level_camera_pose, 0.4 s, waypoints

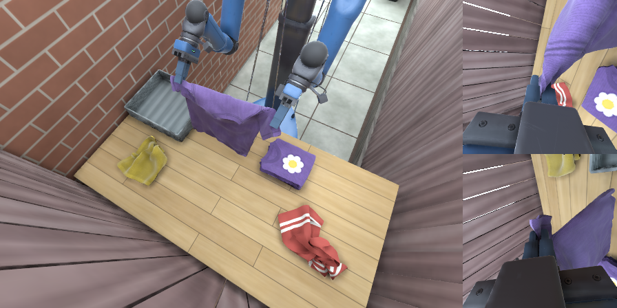R -205 592 567, -34 62 -71, 34 78 52, 6. L 124 593 375, -45 62 -64, 29 78 55, 7. Base. Camera 977, -3 91 41, 100 3 0
R449648392466562429534578552006 L531648344455562436529578555007 B500500500

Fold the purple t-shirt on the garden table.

R449657392466562429534578552007 L531657344455562436529578555000
